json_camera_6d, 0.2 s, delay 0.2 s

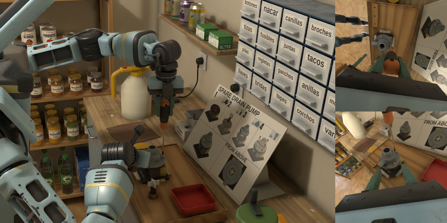R -79 151 1390, 29 15 94, 93 17 -31, 55. L -11 2 1441, -4 91 42, 98 -5 21, 33. Base. Camera 877, 3 -91 -42
{"right": {"position": [-0.079, 0.151, 1.390], "rotation": [0.213, -0.973, 0.094, 0.933, 0.174, -0.314], "gripper": 0.055}, "left": {"position": [-0.011, 0.002, 1.441], "rotation": [-0.211, -0.419, 0.883, 0.977, -0.054, 0.208], "gripper": 0.033}, "base": [0.000, 0.000, 0.000]}

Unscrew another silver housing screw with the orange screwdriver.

{"right": {"position": [-0.079, 0.151, 1.390], "rotation": [0.213, -0.972, 0.094, 0.933, 0.174, -0.313], "gripper": 0.055}, "left": {"position": [-0.006, 0.003, 1.439], "rotation": [0.649, -0.297, 0.700, 0.760, 0.304, -0.575], "gripper": 0.000}, "base": [0.000, 0.000, 0.000]}
